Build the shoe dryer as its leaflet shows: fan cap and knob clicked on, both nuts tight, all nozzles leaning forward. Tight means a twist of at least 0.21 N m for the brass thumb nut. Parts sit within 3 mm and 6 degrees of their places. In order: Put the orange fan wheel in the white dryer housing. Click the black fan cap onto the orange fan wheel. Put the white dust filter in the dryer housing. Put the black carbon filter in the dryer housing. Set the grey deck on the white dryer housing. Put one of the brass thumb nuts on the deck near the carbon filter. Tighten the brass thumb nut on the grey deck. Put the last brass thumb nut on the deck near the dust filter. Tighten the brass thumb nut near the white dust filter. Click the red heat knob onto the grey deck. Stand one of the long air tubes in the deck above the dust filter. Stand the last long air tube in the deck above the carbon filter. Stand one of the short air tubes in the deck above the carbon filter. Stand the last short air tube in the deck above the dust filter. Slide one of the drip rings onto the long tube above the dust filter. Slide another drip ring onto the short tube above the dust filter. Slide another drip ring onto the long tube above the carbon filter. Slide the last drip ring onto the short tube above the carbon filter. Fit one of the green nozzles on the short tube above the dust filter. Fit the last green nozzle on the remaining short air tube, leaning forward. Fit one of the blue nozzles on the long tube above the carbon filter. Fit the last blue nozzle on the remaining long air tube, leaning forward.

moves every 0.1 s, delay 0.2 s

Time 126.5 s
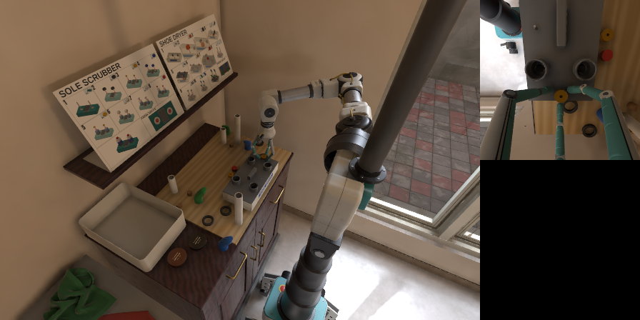C545 R536736492500600501439499579036t500475700i521512700m479512699e622644504

R501499499500455500500t500506500i496498500m504498500
R501499499500476500500t500506500i496497500m504498500
R500499499500491500500t500505500i496497500m504498500e501497500
Ri500499500m503498501
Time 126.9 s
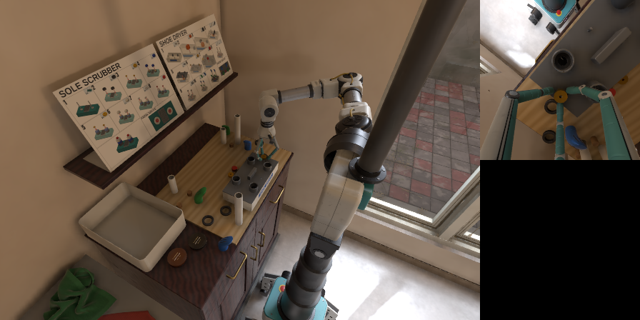C545 R536736492500600501402499522028t500481700i518511700m482511699e622645504

Rt500504498i495497498m504497499
R501499498t500512495i485492494m512493495
Rt500516494i479489492m517490492
R500498498501504500500m517490493
R500498498501523500500i480488492m517489493
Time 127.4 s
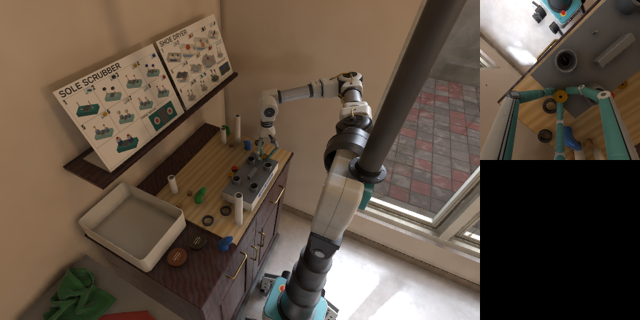C545 R536736492500600500402500519023t500483699i517510699m485509699e622644504

R500498498500544500500
R501498498500559501500
R501498498500564501500
R500498498500565501500
